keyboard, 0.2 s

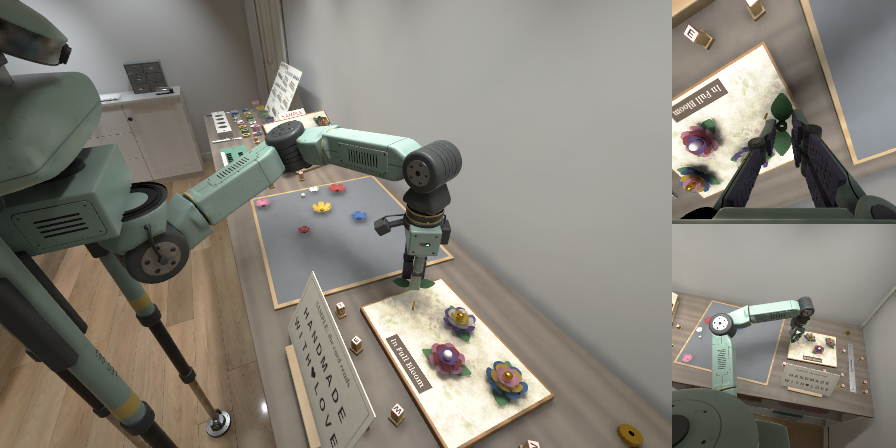R 142 461 448, 0 100 1, 10 -1 99, 19. Base. Camera 1406, -2 58 81, 100 4 0

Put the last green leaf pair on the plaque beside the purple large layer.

> f6 s18 e1 x2
